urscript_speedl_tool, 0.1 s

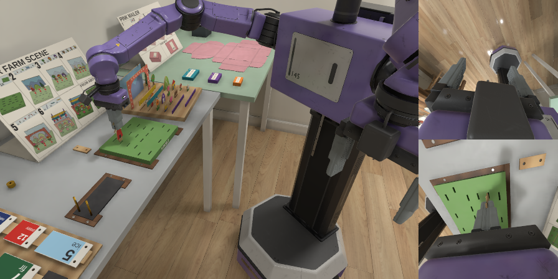R -298 502 763, 1 100 0, -94 1 33, 3. L 225 289 279, 0 100 0, -55 0 84, 94. Base. Camera 595, 0 59 81, 100 0 0

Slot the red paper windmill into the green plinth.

speedl(in_tool([-0.002, 0.002, 0.035, -0.02, 0.04, 0.00]), a=5) # right
rq_move(255) # right
speedl(in_tool([0.000, 0.000, 0.000, 0.00, 0.00, 0.00]), a=5) # left
rq_move(0) # left
set_base([0.000, 0.000, 0.00])
